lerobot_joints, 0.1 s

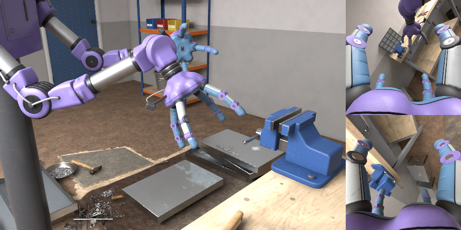R joints 33 3 83 18 -100 -36, 784 -361 957, 53 -28 -80, 45 89 -2, 195, tips 0 -110 179, 109 0 179, 0 109 179, -109 0 179. L joints 39 1 67 116 -100 43, 732 6 1106, 15 -99 -7, -99 -14 -8, 195, tips 0 110 179, 110 0 179, 0 -110 179, -110 0 179. Camera 700 -1179 1306, -2 94 -35, 100 2 -2
{"right_j1.pos": 33.1, "right_j2.pos": 3.5, "right_j3.pos": 83.3, "right_j4.pos": 17.6, "right_j5.pos": -99.6, "right_j6.pos": -36.4, "right_grip.pos": 100, "right_thumb_x.pos": 0.0, "right_thumb_y.pos": -109.7, "right_thumb_z.pos": 178.9, "right_index_x.pos": 109.5, "right_index_y.pos": 0.0, "right_index_z.pos": 179.0, "right_middle_x.pos": 0.0, "right_middle_y.pos": 109.5, "right_middle_z.pos": 179.0, "right_ring_x.pos": -109.5, "right_ring_y.pos": 0.0, "right_ring_z.pos": 179.0, "left_j1.pos": 39.1, "left_j2.pos": 1.2, "left_j3.pos": 66.6, "left_j4.pos": 115.9, "left_j5.pos": -100.4, "left_j6.pos": 42.7, "left_grip.pos": 100, "left_thumb_x.pos": 0.0, "left_thumb_y.pos": 109.8, "left_thumb_z.pos": 178.8, "left_index_x.pos": 109.9, "left_index_y.pos": 0.0, "left_index_z.pos": 178.8, "left_middle_x.pos": 0.0, "left_middle_y.pos": -109.9, "left_middle_z.pos": 178.8, "left_ring_x.pos": -109.9, "left_ring_y.pos": 0.0, "left_ring_z.pos": 178.8}

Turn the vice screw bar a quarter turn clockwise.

{"right_j1.pos": 33.7, "right_j2.pos": 4.3, "right_j3.pos": 81.2, "right_j4.pos": 17.5, "right_j5.pos": -97.6, "right_j6.pos": -37.0, "right_grip.pos": 100, "right_thumb_x.pos": 0.0, "right_thumb_y.pos": -109.6, "right_thumb_z.pos": 178.9, "right_index_x.pos": 109.3, "right_index_y.pos": 0.0, "right_index_z.pos": 179.0, "right_middle_x.pos": 0.0, "right_middle_y.pos": 109.3, "right_middle_z.pos": 179.0, "right_ring_x.pos": -109.3, "right_ring_y.pos": 0.0, "right_ring_z.pos": 179.0, "left_j1.pos": 39.2, "left_j2.pos": 1.2, "left_j3.pos": 66.5, "left_j4.pos": 115.8, "left_j5.pos": -100.4, "left_j6.pos": 42.7, "left_grip.pos": 100, "left_thumb_x.pos": 0.0, "left_thumb_y.pos": 109.8, "left_thumb_z.pos": 178.8, "left_index_x.pos": 109.9, "left_index_y.pos": 0.0, "left_index_z.pos": 178.8, "left_middle_x.pos": 0.0, "left_middle_y.pos": -109.9, "left_middle_z.pos": 178.8, "left_ring_x.pos": -109.9, "left_ring_y.pos": 0.0, "left_ring_z.pos": 178.8}
